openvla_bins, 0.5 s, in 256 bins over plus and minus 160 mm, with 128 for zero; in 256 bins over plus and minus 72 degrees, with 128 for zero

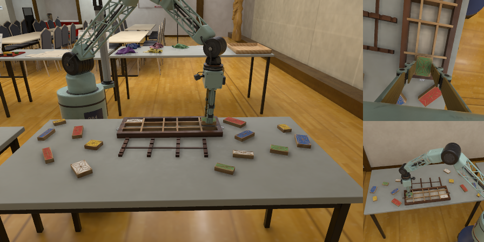R 137 -26 1315, -4 90 44, -2 -44 90, 55. Base. Camera 585, 0 -91 -41

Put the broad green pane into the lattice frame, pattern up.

129 135 129 128 128 127 65 128 128 128
